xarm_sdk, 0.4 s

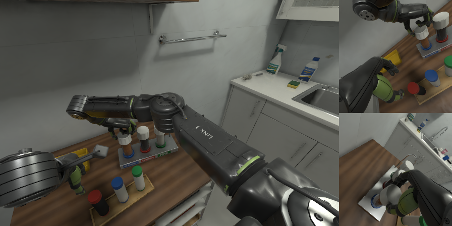R 586 -113 169, 1 -2 -100, -1 -100 2, 53, tips 15 12 124, 24 81 126, 6 80 125, -10 40 66, -21 39 59. L 416 60 213, 0 0 -100, -100 0 0, 47, tips 15 -16 124, 24 -77 125, 7 -78 125, -10 -40 66, -21 -39 60. Base. Head -32 36. Camera 98 -46 618, 68 -43 -59, -53 -85 0
right.set_servo_cartesian([586.3, -113.3, 169.0, 179.1, -0.7, -0.5])
right.set_gripper_position(470)
right.move_thumb(15.2, 12.4, 124.3)
right.move_index(23.6, 80.6, 125.6)
right.move_middle(5.9, 80.4, 125.2)
right.move_ring(-9.7, 40.2, 65.9)
right.move_little(-21.1, 38.7, 59.3)
left.set_servo_cartesian([415.6, 60.1, 213.1, 179.9, 0.0, -90.0])
left.set_gripper_position(414)
left.move_thumb(15.0, -15.9, 124.3)
left.move_index(23.6, -77.4, 125.5)
left.move_middle(6.5, -77.9, 125.3)
left.move_ring(-9.7, -40.5, 65.7)
left.move_little(-20.8, -38.8, 59.6)
base.move(0.0, 0.0, 0.0)
head.move(-32.3, 36.3)

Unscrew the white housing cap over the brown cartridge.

right.set_servo_cartesian([586.6, -112.6, 168.7, 179.1, -0.6, 18.5])
right.set_gripper_position(318)
right.move_thumb(16.5, 36.5, 120.2)
right.move_index(22.8, 68.5, 124.3)
right.move_middle(5.9, 68.1, 123.0)
right.move_ring(-9.7, 40.1, 60.5)
right.move_little(-20.1, 39.2, 55.8)
left.set_servo_cartesian([415.7, 60.7, 213.0, 179.9, 0.0, -90.0])
left.set_gripper_position(417)
left.move_thumb(15.2, -15.2, 124.5)
left.move_index(22.8, -77.7, 125.5)
left.move_middle(6.8, -78.1, 125.4)
left.move_ring(-9.8, -40.7, 66.3)
left.move_little(-20.6, -38.6, 59.2)
